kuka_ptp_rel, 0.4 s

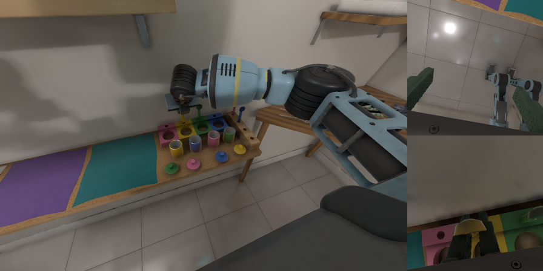R joints 128 23 -95 83 -119 71 -112, 699 -104 107, 58 -1 -81, -2 -100 -1, 11. L joints 29 113 30 128 122 -94 46, 353 352 240, 0 0 -100, 0 -100 0, 110. Torso joints 290. Base. Head -20 46. Camera 225 -28 441, 65 -24 -72, -35 -94 0

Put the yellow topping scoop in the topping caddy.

R: PTP_REL {A1 -0.92, A2 0.10, A3 -0.40, A4 -0.12, A5 -0.72, A6 -1.08, A7 -0.15}
R: GRIP(6.6)
L: PTP_REL {A1 -0.17, A2 0.11, A3 0.01, A4 -0.12, A5 -0.02, A6 0.10, A7 -0.09}
